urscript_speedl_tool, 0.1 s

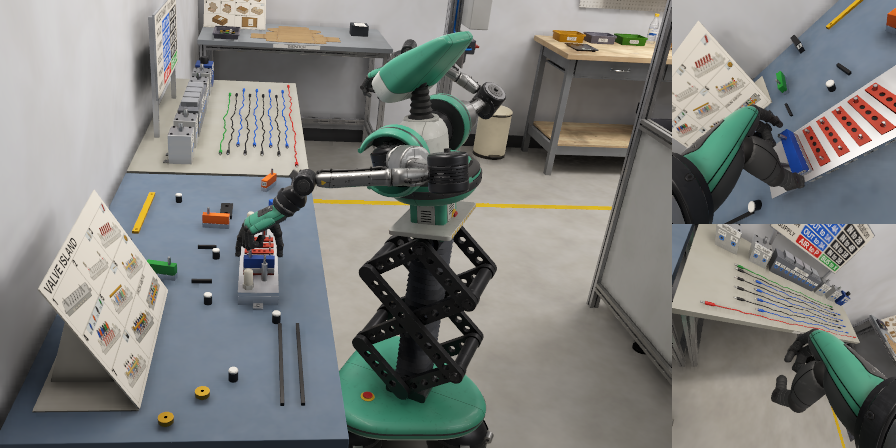R 185 673 2448, -1 100 -1, -90 0 44, 12, tips 17 27 106, 17 66 108, 6 43 74, -10 40 66, -21 40 59. L -135 804 1474, 0 100 0, 100 0 8, 59, tips 15 4 124, 15 -97 125, 6 -43 74, -10 -41 65, -21 -39 59. Base. Camera 897, 3 44 90, 100 -7 0

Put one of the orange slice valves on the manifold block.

speedl(in_tool([0.000, 0.000, 0.000, 0.00, 0.00, 0.00]), a=5) # right
rq_move(221) # right
set_thumb([0.000, 0.000, 0.000]) # right
set_index([0.000, 0.000, 0.000]) # right
set_middle([0.000, 0.000, 0.000]) # right
set_ring([0.000, 0.000, 0.000]) # right
set_little([0.000, 0.000, 0.000]) # right
speedl(in_tool([0.116, 0.002, -0.044, 0.00, -0.01, 0.35]), a=5) # left
rq_move(96) # left
set_thumb([0.000, 0.000, 0.000]) # left
set_index([0.000, 0.000, 0.000]) # left
set_middle([0.000, 0.000, 0.000]) # left
set_ring([0.000, 0.000, 0.000]) # left
set_little([0.000, 0.000, 0.000]) # left
set_base([0.000, 0.000, 0.00])
